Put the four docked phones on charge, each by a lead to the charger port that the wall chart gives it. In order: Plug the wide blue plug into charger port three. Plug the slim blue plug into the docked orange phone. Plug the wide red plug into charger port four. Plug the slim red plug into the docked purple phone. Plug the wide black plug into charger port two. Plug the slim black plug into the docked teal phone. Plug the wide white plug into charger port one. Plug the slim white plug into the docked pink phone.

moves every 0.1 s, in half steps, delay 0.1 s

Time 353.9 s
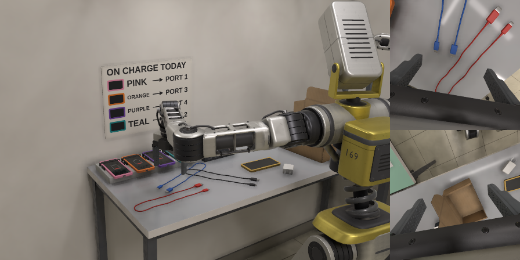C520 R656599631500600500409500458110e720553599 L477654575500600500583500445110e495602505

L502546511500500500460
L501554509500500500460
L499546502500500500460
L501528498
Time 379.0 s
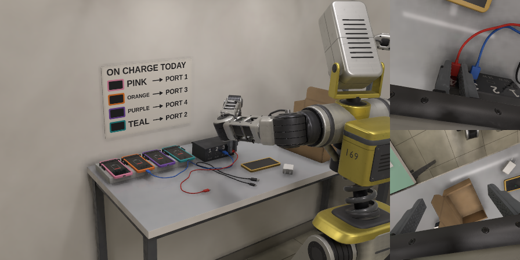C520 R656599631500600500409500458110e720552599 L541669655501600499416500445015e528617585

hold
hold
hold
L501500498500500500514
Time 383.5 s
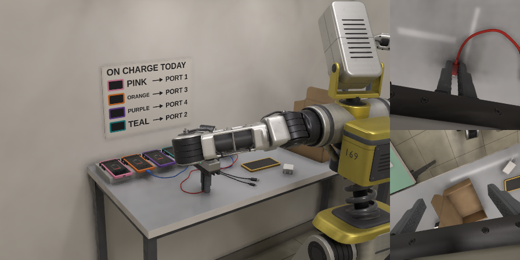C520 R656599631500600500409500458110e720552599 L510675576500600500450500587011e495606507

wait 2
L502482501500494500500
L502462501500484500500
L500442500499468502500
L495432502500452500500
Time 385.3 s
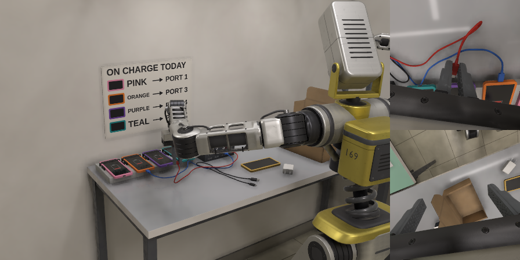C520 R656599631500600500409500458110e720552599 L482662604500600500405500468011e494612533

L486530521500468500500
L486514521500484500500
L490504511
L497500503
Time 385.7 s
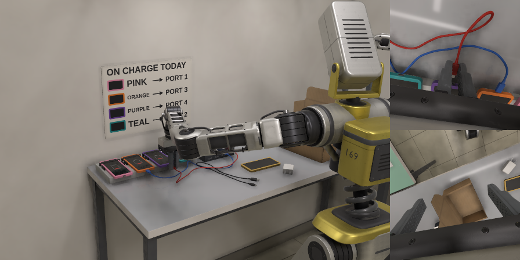C520 R656599631500600500409500458110e720552599 L479668608500600500416500446011e495614539

hold
L500500500
L499500502
L494502506
L488502510
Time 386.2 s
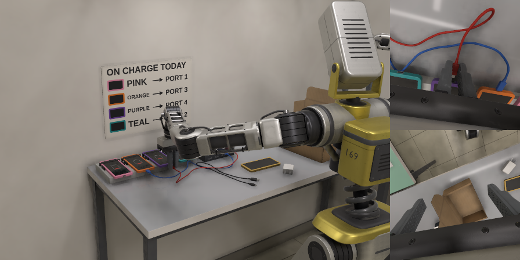C520 R656599631500600500409500458110e720552599 L478668609500600500416500445011e496615540

L488500515502500501500
L490498516
L489498517
L489498519
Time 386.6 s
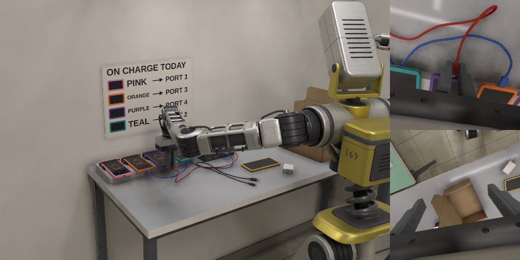C520 R656599631500600500409500458110e720552599 L476669612500600500416500445011e496615543

L489498517
hold
hold
hold
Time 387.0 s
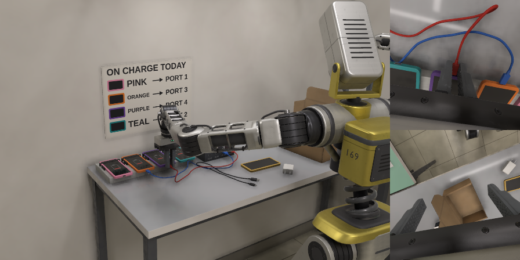C520 R656599631500600500409500458110e720552599 L476669613501600498416500445011e497615545

L499498504
L501498498
L503498497
hold
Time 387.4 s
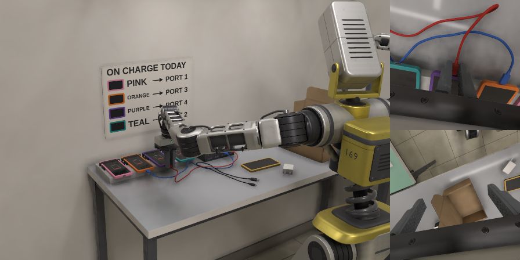C520 R656599631500600500409500458110e720552599 L476669613500600500416500445011e497615544

hold
L503498497498500499514
L503498497498500499508
hold
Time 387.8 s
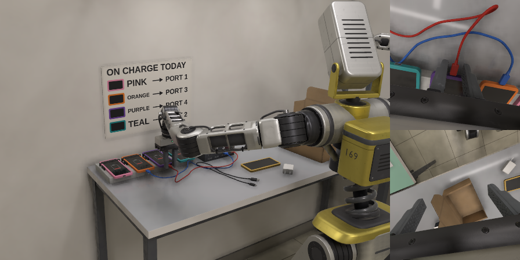C520 R656599631500600500409500458110e720552599 L476669613500600500416500445025e496615543

hold
L500498500
L500482500500506500500
L504464499500516500500
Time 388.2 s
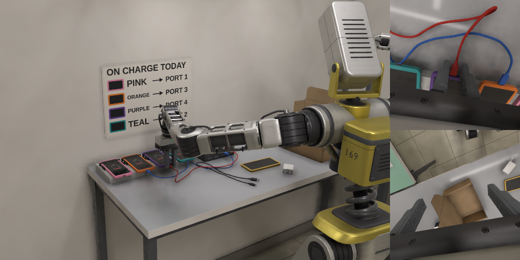C520 R656599631500600500409500458110e720552599 L476668612500600500416500446019e496615543

L513456494500534500500
L525456490500550500505e492478482
L543472486500558500500
L562490486500562500500
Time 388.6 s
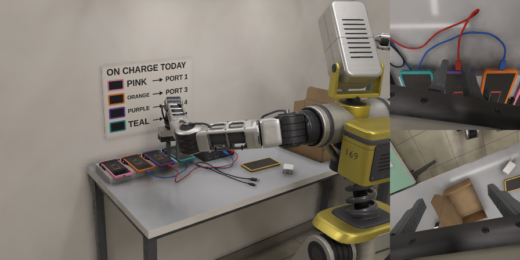C520 R656599631500600500409500458110e720552599 L480659611499600500404500472024e495611541

L575500487498564499500
L581500489498564499500
L581502489500564500500
L579504488501562498500
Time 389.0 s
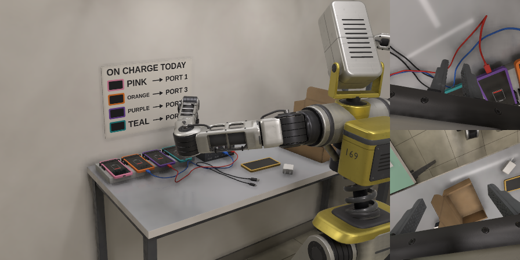C520 R656599631500600500409500458110e720552599 L496658608499600500402499520024e494611537

L580502491499562497500
L580498491498564499504
L578498490500564500500e501500509
L578500490500562500500e502498513
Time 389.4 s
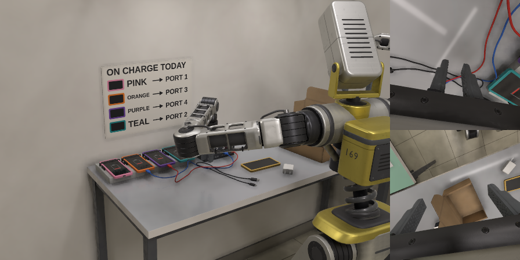C520 R656599631500600500409500458110e720552599 L514658606499600500423499563028e494612536

L578502490500562500500
L579504492498564499500
L582502491498564499500
L582500491500562500500
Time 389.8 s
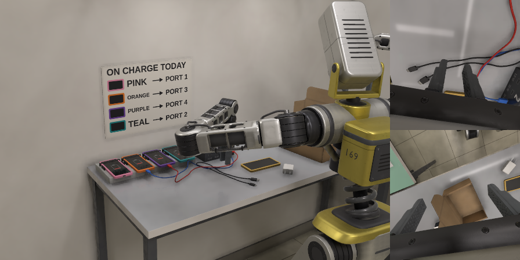C520 R656599631500600500409500458110e720552599 L531659604499600500461500592028e495613541

L580500491501562498500
L578502490499562497504
L574506490498560499500
L565510490500554500500
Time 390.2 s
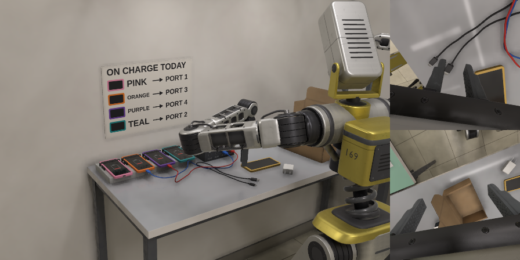C520 R656599631500600500409500458110e720552599 L548659601500600500507500600032e498615549

L543524492500534500500
L520536497500514500500
L506526500500504500500
L502508501501502498503
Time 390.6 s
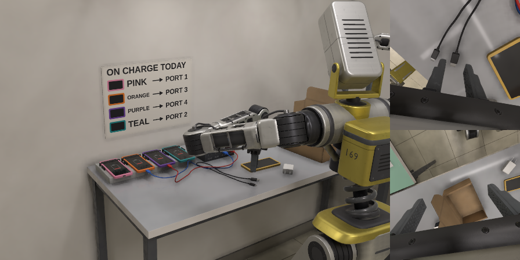C520 R656599631500600500409500458110e720552599 L556665600499600500529500596032e502619554

hold
L498500499500498500495
hold
hold
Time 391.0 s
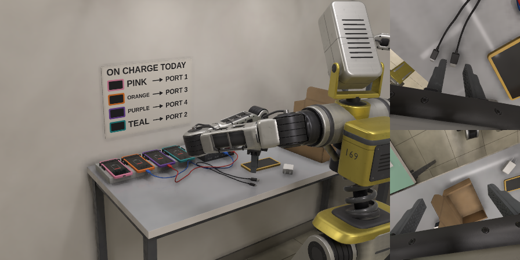C520 R656599631500600500409500458110e720552599 L556665600500600500529500596030e502619554

L498518499500502500500
L498534499
L500540500
L499536502
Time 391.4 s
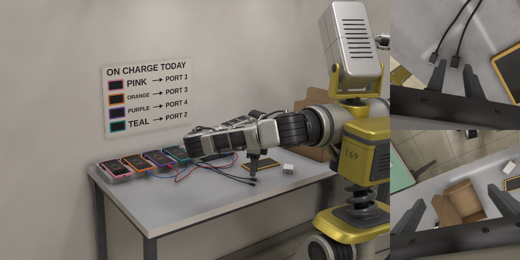C520 R656599631500600500409500458110e720552599 L556669600500600500530500595030e502621553

L499528502
L500518500
L500508500
hold
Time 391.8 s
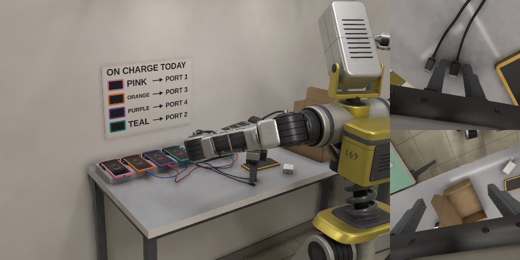C520 R656599631500600500409500458110e720552599 L556675600500600500530500596030e502623552

hold
L500500500500500500470
hold
hold
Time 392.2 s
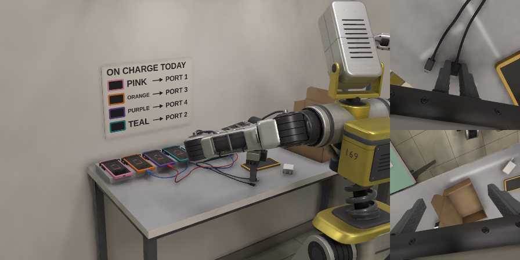C520 R656599631500600500409500458110e720552599 L556675600500600500530500595015e502623552

hold
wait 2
L500486500500494500500
L500468500500482500500
L500454500500464500500
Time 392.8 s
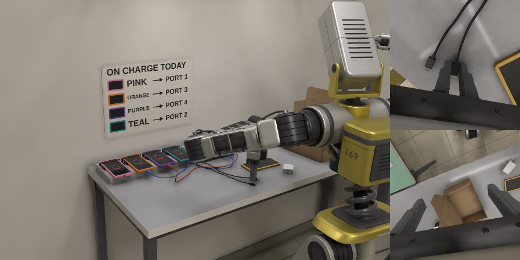C520 R656599631500600500409500458110e720552599 L556674600500600500528500596015e502623552

L500446500500450500500e497480509
L499446504500442500500e499476515
L493452512500438500500
L485464524498436499500
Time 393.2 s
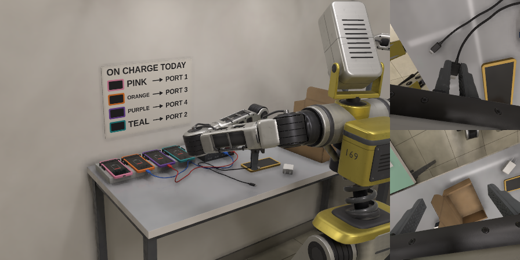C520 R656599631500600500409500458110e720553599 L556662601500600501488499599015e502619554

L477476534498436499500
L469486546500436500500
L463494555502436501500
L462500559502438501500
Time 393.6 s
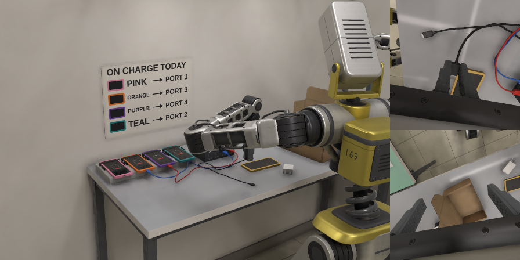C520 R656599631500600500409500458110e720553599 L551657608500600500448500585015e502617557

L463502561500438500500
L461500562500436500500
L459500562502436501500
L457502561502438501500
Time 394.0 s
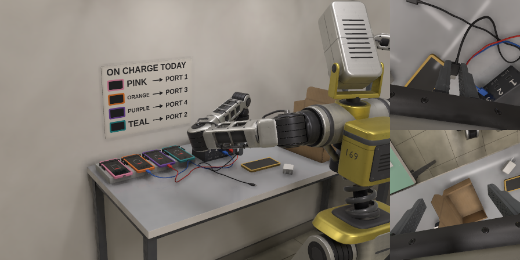C520 R656599631500600500409500458110e720553599 L541657623500600499411500546015e505617562

L459506560502438501500
L467514552502438501500
L474522542500436500500
L482528527500436500500
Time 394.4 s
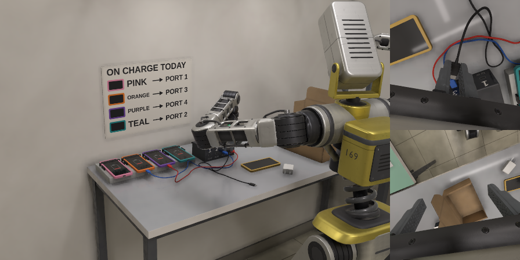C520 R656599631500600500409500458110e720553599 L533659635500600500400500500015e509617567

L489532519501438503500e510510508
L491534514501444503500
L491530512500450500500
L489522513501466498500
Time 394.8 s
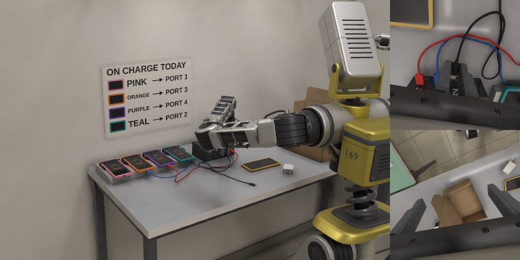C520 R656599631500600500409500458110e720553599 L531666639499600500410499457015e512620570

L488512517500482500500
L491504512
hold
L500500500502500501500
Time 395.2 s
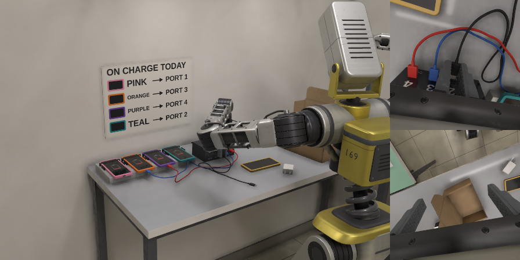C520 R656599631500600500409500458110e720553599 L529669641500600500416500446015e514621571

hold
L500500500
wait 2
L494500504
L488502509
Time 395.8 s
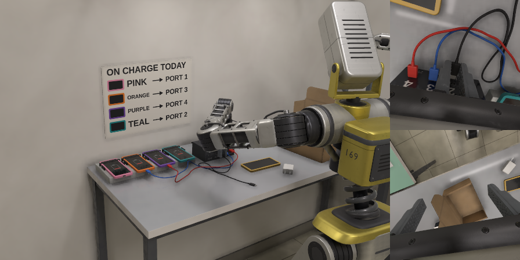C520 R656599631500600500409500458110e720553599 L529669641500600500416500445015e513621571

L489502513
L491502514
L491500514
L491502514
